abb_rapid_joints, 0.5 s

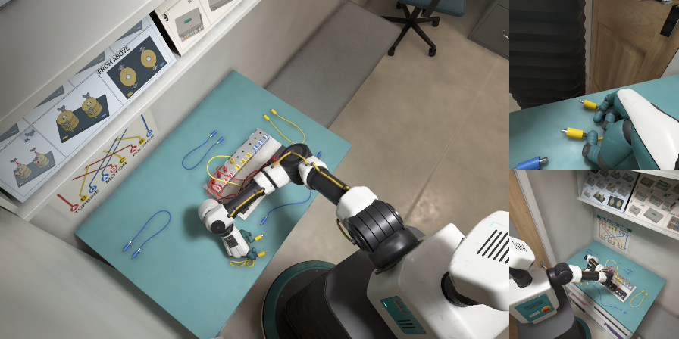R joints -16 55 94 100 -91 -64, 187 -374 -2, -51 15 -85, 29 96 0, 6, tips 18 32 105, 18 62 108, 7 43 73, -10 41 64, -21 39 57. Torso joints 446. Base. Camera 390 -174 1272, -26 -31 -91, -84 55 5
MoveAbsJ [-16.4,55.5,94.4,99.7,-91.0,-63.9], vmax, fine, tool0;
g_MoveTo 5.6;
Set_thumb [18.3,32.2,104.8];
Set_index [18.3,62.5,107.5];
Set_middle [6.5,43.0,73.4];
Set_ring [-9.8,40.8,64.4];
Set_little [-21.3,38.7,57.5];
Set_torso [445.9];
Set_base [0.0,0.0,0.0];

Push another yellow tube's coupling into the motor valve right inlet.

MoveAbsJ [-18.5,59.5,97.2,103.6,-88.6,-62.5], vmax, fine, tool0;
g_MoveTo 18.2;
Set_thumb [16.5,23.3,107.0];
Set_index [17.4,66.8,107.6];
Set_middle [5.5,44.2,75.5];
Set_ring [-9.8,40.4,66.4];
Set_little [-21.3,39.3,59.1];
